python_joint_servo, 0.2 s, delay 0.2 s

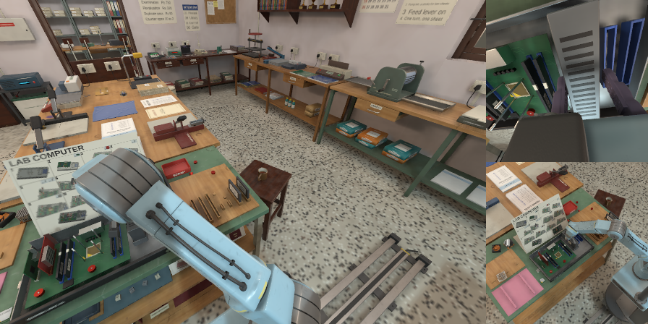R joints -39 44 -16 88 -4 47 11, 598 278 74, 18 -2 -98, -1 -100 2, 49. Torso joints 445. Base. Camera 14 139 666, 67 -41 -62, -52 -85 0
arm.servo_j([-0.685, 0.773, -0.281, 1.527, -0.074, 0.828, 0.190])
arm.gripper.move(0.049)
torso.move(0.445)
base.move(0.000, 0.000, 0.000)

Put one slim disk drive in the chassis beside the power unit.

arm.servo_j([-0.692, 0.766, -0.286, 1.521, -0.084, 0.848, 0.191])
arm.gripper.move(0.052)
